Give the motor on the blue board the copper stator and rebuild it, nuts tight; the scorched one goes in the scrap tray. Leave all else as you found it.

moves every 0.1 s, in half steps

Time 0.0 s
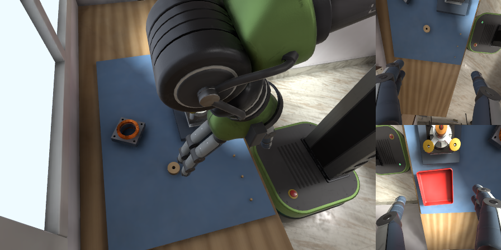C557 R510614387500600500404500471126t500425646i512574647m488574647e571528406 L521589293501600500596499529126t500575645i512426647m488426647e578490302

R504496500 L508496501
R504502500 L508500501e504516500
R504512500e492506497 L508512501e504526500
R504530500e492524497 L508528501e502540500
R504546500e490538497 L506544502e506562500
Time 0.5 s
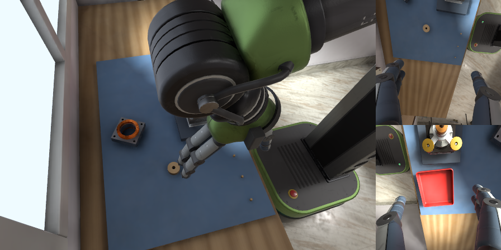C557 R510617387500600500404500471126t500425646i512574647m488574647e571530406 L521592293501600500596499529126t500575645i512426647m488426647e578492302

R504560500e486540495 L506560502e514594503
R502564500e484540495 L506564502e520610503
R502562500e486542495 L508564501e518602503
R504560500e490546497 L508558501e510582501
R504556500e492550497 L508554501e502564500
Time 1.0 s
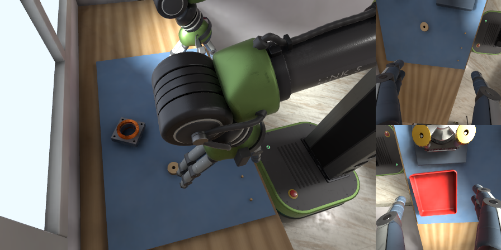C557 R510631387500600500404500471126t500425646i512574647m488574647e570540405 L521606293501600500596499529126t500575645i512426647m488426647e581511303

R504556502e494550498 L508554501e500560500
R504554502e494552498 L508554501e500558500
R504552502e496554500 L508550501e496548500
R504542500e502560500 L508542501e486520497
R504528500e502542500 L506524502e486506497
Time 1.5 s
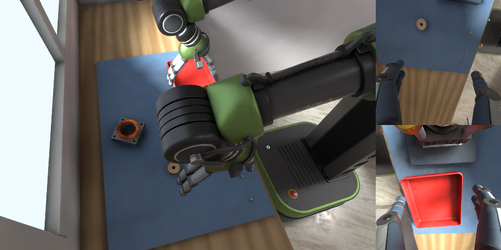C557 R510642387500600500404500471126t500425646i512574647m488574647e571553405 L521617293501600500596499529126t500575645i512426647m488426647e580520302

Re498520500 L508510503e492502499
Le502508500
hold
hold
hold
hold
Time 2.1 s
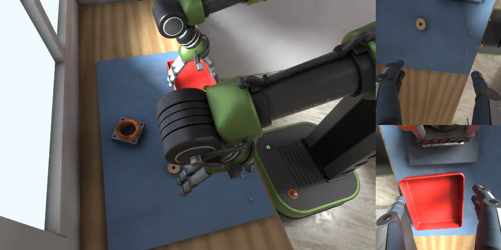C557 R510643387500600500404500471126t500425646i512574647m488574647e571557406 L521618293501600500596499529126t500575645i512426647m488426647e578519302

R488490495496508504500t500508500i500492500m500492500 L486490493497494508500
R473480490493516508500t500512500i500488500m500488500 L465482486495488516500e514540497
R451468485489528513500t500511500i500489500m500489500 L439468478492480526500e520556495
R437462480489534515500t500510499i500490499m500490499 L430462471490474529500e522548496
R429456477489538519500t500511500i500489500m500489500 L428452469490470533500e524552494
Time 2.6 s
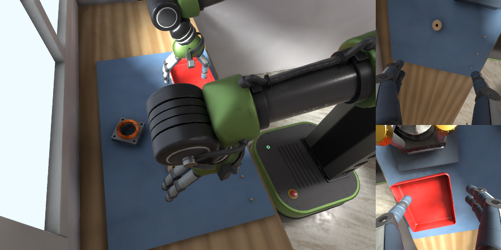C557 R503639385494600496402494484104t500439646i512560647m488560647e568553406 L512614290490599496592511537126t500575645i512426647m488426647e581526302

R427452477489540521500t500511500i500489500m500489500 L432448467492468536500e524550494
R430450475488540523500t500512500i500488500m500488500 L444444470494468536500e532560494
R434448475490540523500t500511500i500489500m500489500 L456440471494468536500
R440448474490540523500t500511500i500489500m500489500 L470438472496466534500
R446448474490542523500t500505500i500496500m500496500 L480440473498464532500
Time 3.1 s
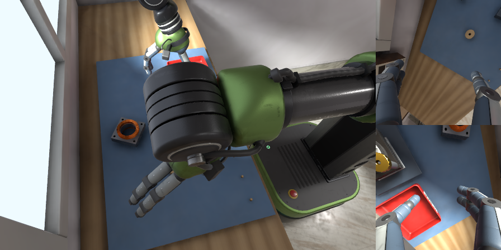C557 R487629380477597493403478513070t500456646i512543647m488543647e565550407 L499603283468594486576534556126t500575645i512426647m488426647e588539301

R452448473491542521500t500520497i500485498m500485498 L494442476502462530500
R458450473491542519500t500503500i500497500m500497500 L507446480504462528500
R466452472491542517500t500518496i500485498m500485498 L525452484506460526500
R474454470489542517500t500493501i500504501m500504501 L541458487506460524500
R486454469489544515500 L559466492511458521500
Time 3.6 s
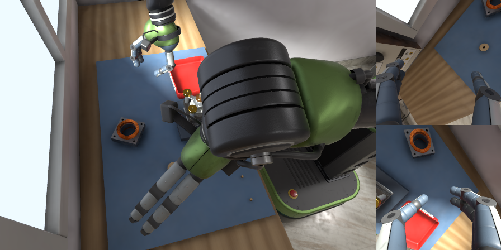C557 R477619374462592496416467543042t500471644i512531646m488531646e568553406 L500593279456587477549545575126t500575645i512426647m488426647e599553300

R496458468487544513500 L574476499513458517500
R508462468487544509500 L588490506517458511500
R518466465485544507500 L599504511520458505500
R533470464486544503500 L607518517522458500500
R545476463484544499500 L613530522524460496500
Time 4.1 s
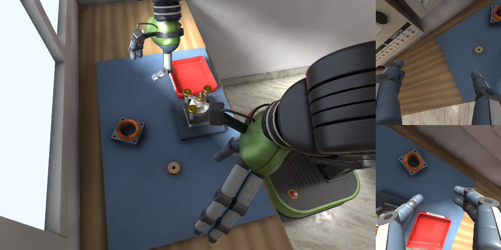C557 R479611367456590501436468570060t500461646i512538647m488538647e575560405 L518591280457586474520538590126t500575645i512426647m488426647e616567303

R559482464484542495500 L616540528527462490500
R571486465482542493500 L618548530527464486500
R585492466483542489500 L618554534527466482500
R595498466483542487500 L616558538526468478500
R606504469485540483500 L614562540526470476500
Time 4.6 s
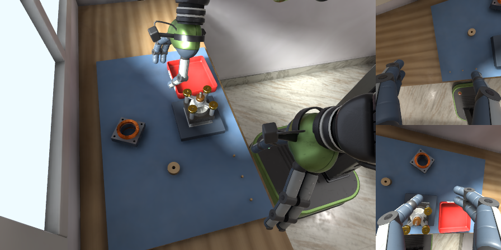C557 R493609359462592503460480589060t500461646i512538647m488538647e587568405 L542601286471594481498519598126t500575645i512426647m488426647e634577307

R616508472485538479500 L611564542526472474500
R624510474486536477500 L611564544526474472500
R628514477488536475500 L607562545524474470500
R631514483490534473500 L595554541520478471500
R631516487490532471500 L576544535518482475500
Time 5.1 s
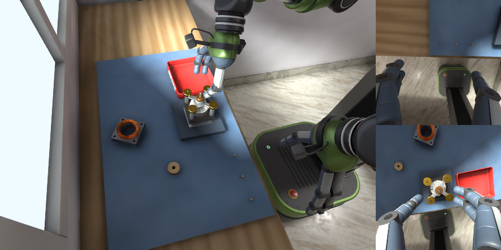C557 R519611354478597503483493598060t500461646i512538647m488538647e603577408 L565614295493600495481504598126t500575645i512426647m488426647e649582312

R633516493492530471500 L549528523
R629516495494528472500
R614512498496524474500
R594508500498518478500
R560504502499512486500 L502498500
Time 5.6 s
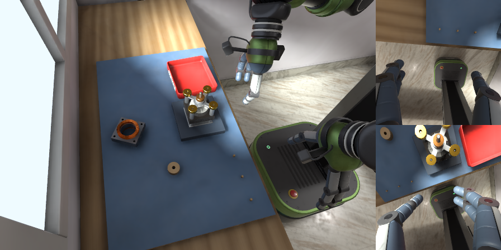C557 R544614352497600501502499600060t500461646i512538647m488538647e617581414 L571618298500600500477500597126t500575645i512426647m488426647e653582313

R532502502499506492500
hold
hold
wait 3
R502498502
L504498502
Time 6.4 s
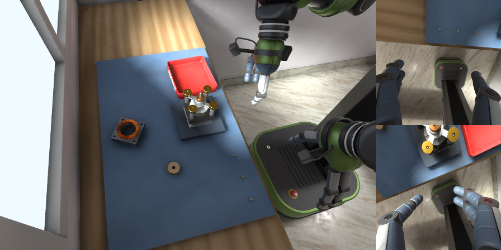C557 R548615353501600500505500600060t500461646i512538647m488538647e619582415 L571618298500600500477500597126t500575645i512426647m488426647e653582313

hold
hold
hold
B501500500
B507497499
B518491497
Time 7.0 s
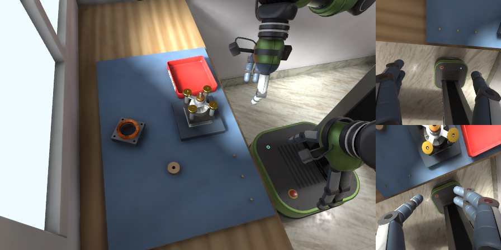C557 R548615353500600500505500600060t500461646i512538647m488538647e618582415 L571618298500600500477500597126t500575645i512426647m488426647e652582313

B532484495
B543479493
R490504505 B550476491
B552475491
B550476492
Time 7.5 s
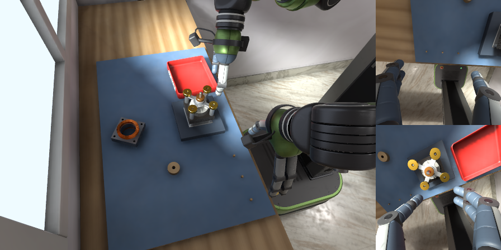C557 R523615360501600500507500600060t500461646i512538647m488538647e596582420 L544618305500600500479500598126t500575645i512426647m488426647e627582318

B543479493
B533484494
B520490496
hold
hold
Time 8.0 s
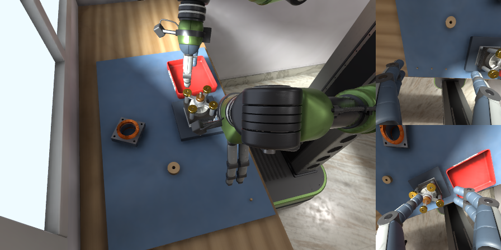C557 R506615366501600500509500600060t500461646i512538647m488538647e581582424 L527618310500600500481501598126t500575645i512426647m488426647e610583322

hold
hold
hold
hold
hold
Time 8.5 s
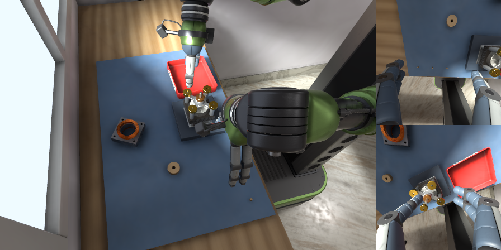C557 R507615365501600500509500600060t500461646i512538647m488538647e581582424 L528618310500600500481500598126t500575645i512426647m488426647e610582321

hold
hold
hold
hold
hold
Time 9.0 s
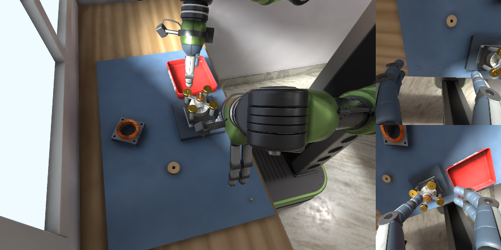C557 R507615365501600500509500600060t500461646i512538647m488538647e581582424 L528618310500600500481500598126t500575645i512426647m488426647e610582321

R498520500 L500500502t500498500i500502500m500502500
R496542500 L500500504t500490500i500510500m500510500
R496560498500498502500 L500500504t500488500i500512500m500512500
R496564498 L498500504t500489500i500511500m500511500
R498556498 L496500504t500489500i500511500m500511500
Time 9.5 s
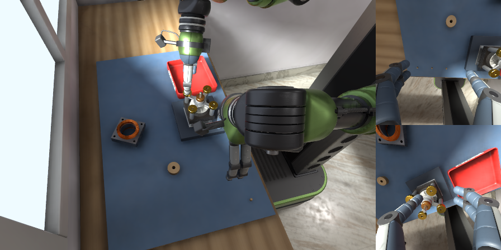C557 R506623365500600500508500600060t500461646i512538647m488538647e582582425 L528618310500600500481500598108t500563646i512438647m488438647e610582321

R504544504 L496502506t500489500i500511500m500511500
R527526529 L496502506500502500500t500489500i500511500m500511500
R547512555 L496502506t500489500i500511500m500511500
R540502565 Lt500489500i500511500m500511500
R512500560t500505500 L498500506t500489500i500511500m500511500
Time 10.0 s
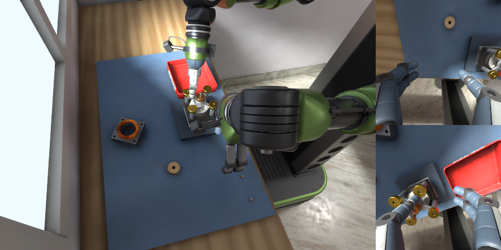C557 R511629371500600500508500600066t500455646i512538647m488538647e589583429 L526619311500600500482500598075t500546646i512455647m488455647e609582321

R467498531t500507500 L498500506t500490499
R434498500 L496502506t500498500i500502500m500502500
R431500468t500501500 Lt500490499i500508499m500508499
R447500449t500496500 Lt500501500i500501500m500501500
R493500452t500493500 Lt500501500
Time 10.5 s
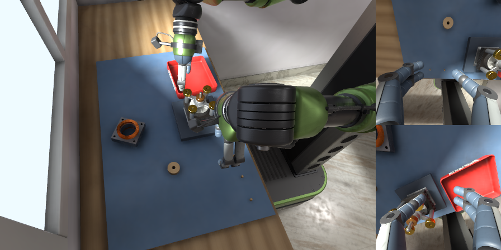C557 R501629371500600500508500600056t500465645i512538647m488538647e581582426 L525619312500600500482500598054t500535645i512464646m488464646e609582321

R537496471t500494500 Lt500504500
R568496506t500498500
R575496534 L504496502
R551500549t500505500
R515500550t500510500
